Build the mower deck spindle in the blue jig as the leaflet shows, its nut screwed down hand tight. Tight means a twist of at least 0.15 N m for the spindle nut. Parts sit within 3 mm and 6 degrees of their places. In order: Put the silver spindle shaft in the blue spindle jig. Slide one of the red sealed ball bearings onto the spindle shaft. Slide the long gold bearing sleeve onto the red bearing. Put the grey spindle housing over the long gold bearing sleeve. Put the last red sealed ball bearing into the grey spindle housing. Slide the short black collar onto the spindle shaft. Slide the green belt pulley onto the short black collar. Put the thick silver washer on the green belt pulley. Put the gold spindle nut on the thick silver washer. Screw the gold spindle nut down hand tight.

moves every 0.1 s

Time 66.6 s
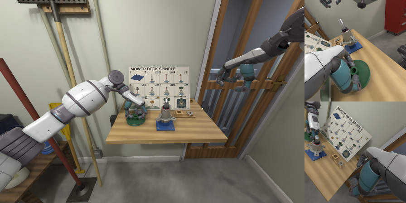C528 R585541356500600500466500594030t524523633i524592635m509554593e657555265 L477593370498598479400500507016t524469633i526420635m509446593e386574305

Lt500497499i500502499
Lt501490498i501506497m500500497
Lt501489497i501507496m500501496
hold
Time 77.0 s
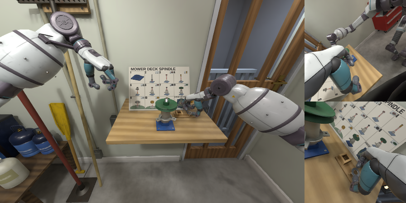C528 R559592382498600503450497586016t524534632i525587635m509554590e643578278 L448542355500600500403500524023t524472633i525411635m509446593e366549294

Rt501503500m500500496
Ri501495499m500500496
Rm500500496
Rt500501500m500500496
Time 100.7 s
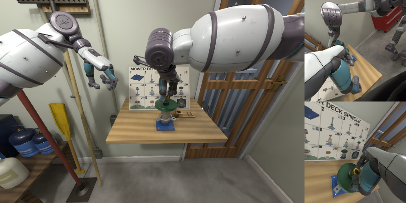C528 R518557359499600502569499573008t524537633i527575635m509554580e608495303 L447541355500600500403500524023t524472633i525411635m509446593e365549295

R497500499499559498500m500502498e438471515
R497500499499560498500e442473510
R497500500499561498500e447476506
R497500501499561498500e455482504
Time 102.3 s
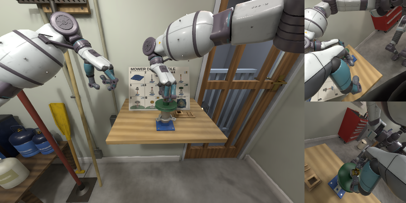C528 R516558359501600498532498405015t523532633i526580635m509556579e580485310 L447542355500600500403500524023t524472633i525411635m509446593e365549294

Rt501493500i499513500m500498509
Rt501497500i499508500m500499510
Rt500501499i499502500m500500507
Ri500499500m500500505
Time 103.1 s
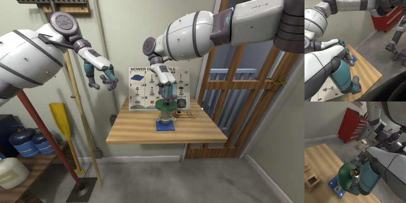C528 R516558359500600498533498406023t524528633i525589635m509554593e580485310 L447542355500600500403500524023t524472633i525411635m509446593e365549294

R501500499500465500500
R500499498500451499500e491493498
R500499498501443499500
R501499498501439499500e508489491
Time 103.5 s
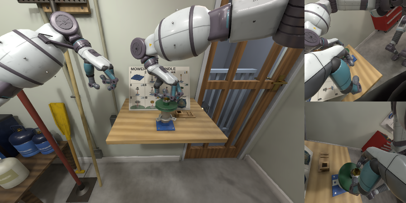C528 R517558359501600498581498441023t524528633i525589635m509554593e578483309 L447542355500600500403500524023t524472633i525411635m509446593e366549294

R502499498501438499500
R502499499501438499500e528490485
R502499500501439500500
R502498501501439500500e547498480
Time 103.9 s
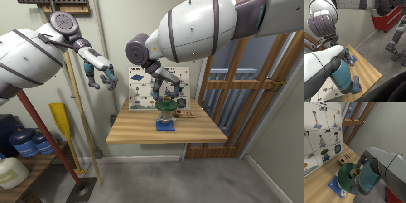C528 R517557359502600500594498534023t524528633i525589635m509554593e588480304 L447542355500600500403500524023t524472633i525411635m509446593e366549294

R503500501501438500500
R503500501501438501500e562512475
R503499501501439501500t500501500i500498500
R502498502501441502500t500502500e564527473
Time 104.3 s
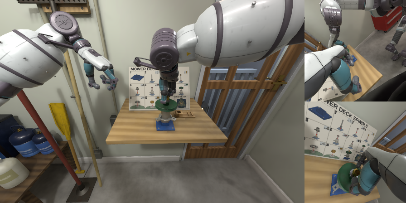C528 R518557360502600501545498589023t524528633i525588635m509554593e611484295 L447542355500600500403500524023t524472633i525411635m509446593e365549294

R501500502501444502500i500497499m500500499
R500500502501449502500i500498500m499500500e552545483
R500500502500455502500t500499500i500499500
R501500502500468502500t500502499i500497499m500500499
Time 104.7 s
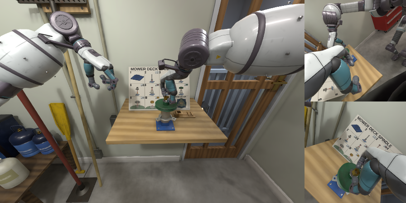C528 R517557360501600502469498595020t524530633i525586635m508554593e630499288 L447542355500600500403500524023t524472633i525411635m509446593e365549294

R500499501501484502500t500502500i500497500m501500500
R499499500t500504500i500496500
Rt500504501i500496501m500500501
Ri500496500
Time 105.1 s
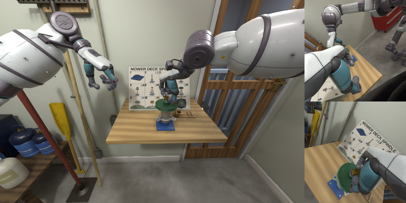C528 R517557360499600503462497592013t524534633i526581635m509554593e634502287 L447542355500600500403500524023t524472633i525411635m509446593e365549295

Rt500503500i500495500
Rt500503499i501495500
Rt500498499i501495500
Rt500499500i500499500
Rt500503498i500497498m500500498
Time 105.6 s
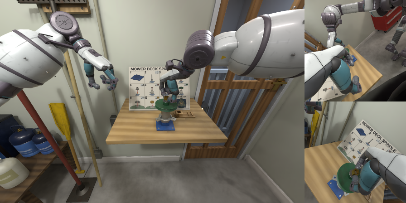C528 R517557360499600503462497592011t524534633i527576635m509554593e634503286 L447542355500600500403500524023t524472633i525411635m509446593e365549294

Rt501508497i501495497m500499496
Rt501509497i501493496
R500500499499510500500t501509498i502492497m500500496e497509508
R500500498499527500500m500500496e488514519
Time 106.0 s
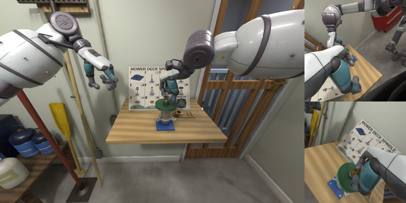C528 R517557360499600503466497594008t524537633i527576635m509553589e633504288 L447542355500600500403500524023t524472633i525411635m509446593e365549295

R500500498500541500500m500500496
R498501498500549499500t501508497i501491496m500500496
R498500497500554499500m500500496
R497500497500558498500
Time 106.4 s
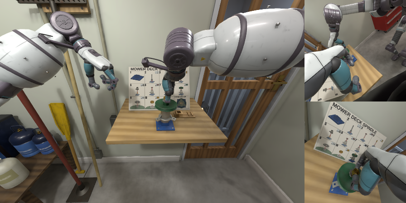C528 R518557360499600502530498595008t524537633i527576635m509554584e621501298 L447542355500600500403500524023t524472633i525411635m509446593e365549295

R497500498500560498500m500500496e436473528
R497500499499560498500e435474524
R497500498499560498500e437469515
R497500499499560497500m500502499e440470510
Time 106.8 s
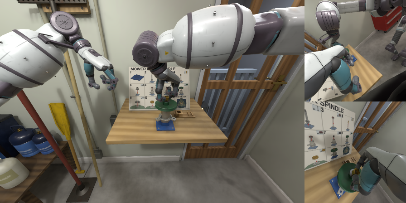C528 R517558359500600501586499551007t523537633i527576635m509554580e598491307 L447542355500600500403500524023t524472633i525411635m509446593e365549294

R497499499499561498500e444474507
R497499501499561498500e453480504
R497499502499562499500e463488504
R498499502499562500500e476497505
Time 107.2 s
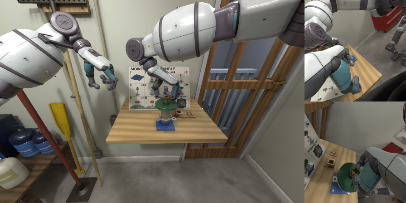C528 R517558359502600500591498458008t523537633i527576635m509556579e580482309 L447542355500600500403500524023t524472633i525411635m509446593e366549294

R498499502499559500500
R499499502499553500500
R500499502499542500500t502505498i501494498e506504501
R500499501499524501500t500501500i500499500
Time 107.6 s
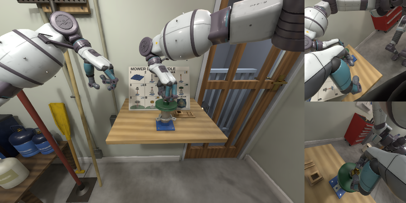C528 R516558359502600498539498408008t524537633i527576635m509556579e578484310 L447542355500600500403500524023t524472633i525411635m509446593e365549294

Rt500499500i500501500
hold
Rt500499499i500501499
Rt500499500
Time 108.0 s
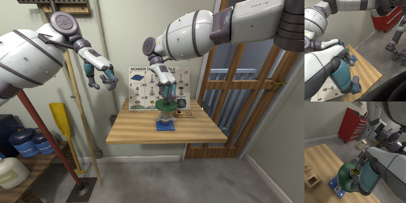C528 R516558359501600498532498405011t523536633i526578635m509556579e579484310 L447542355500600500403500524023t524472633i525411635m509446593e365549294

Rt500496500i499503499
Rt501493501i499509500m500499505
Rt501492501i499512500m500498509
Rt501496500i499508500m500498509
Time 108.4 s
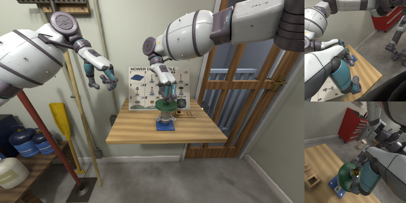C528 R516558359501600498532498405021t524529633i525586635m509554584e579484310 L447542355500600500403500524023t524472633i525411635m509446593e365549294

Ri499502500m500500507
Ri500499500m500501505
hold
Rm500500502
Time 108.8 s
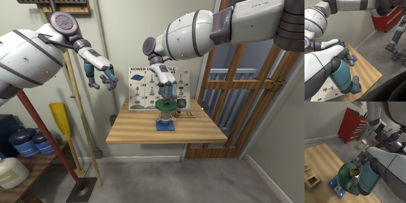C528 R516558359501600498532498405023t524528633i525588635m509554592e579484310 L447542355500600500403500524023t524472633i525411635m509446593e365549294

Rm500500501
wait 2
R501500499500483500500
R501500499500465500500e492497500
R500500498500450499500
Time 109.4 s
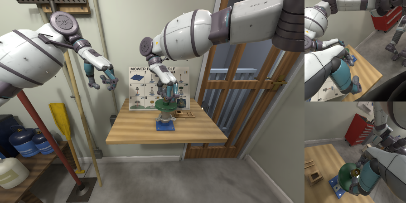C528 R516558359500600498553498415023t524528633i525588635m509554593e578484310 L447542355500600500403500524023t524472633i525411635m509446593e365549294

R500500498501443499500e499491495
R501500498501440499500
R503499498501439499500e518489488
R503499499501438499500
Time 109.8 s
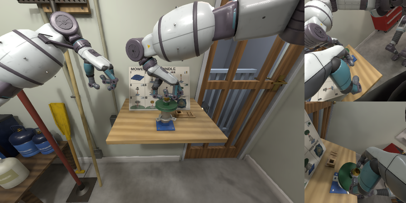C528 R517558359502600499598498480023t524528633i525588635m509554593e581481307 L447542355500600500403500524023t524472633i525411635m509446593e366549294

R503499500501438499500e538494483
R503499501501438500500
R503500501501439500500e555503477
R503500501501439501500
